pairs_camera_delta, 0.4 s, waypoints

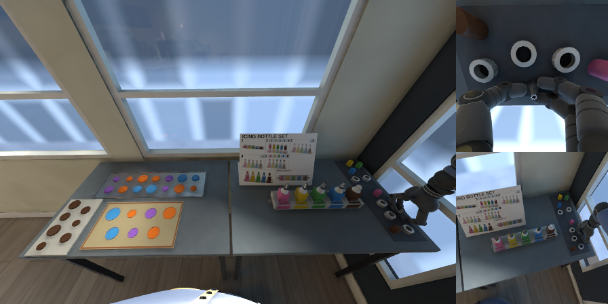R 849 304 753, 1 75 66, 6 -66 75, 12, tips 0 -21 159, 15 18 160, -15 10 160. Base. Camera 1527, -1 -75 -66

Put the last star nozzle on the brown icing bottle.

position x=-3 y=-8 z=-8 rotation rx=-0.3 ry=+0.0 rz=+0.1 grip=-4 thumb thumb_x=+0 thumb_y=+2 thumb_z=-1 index index_x=+0 index_y=-2 index_z=-1 middle middle_x=+0 middle_y=-1 middle_z=-1 | base forward=+0 left=+0 turn_left=+0.0
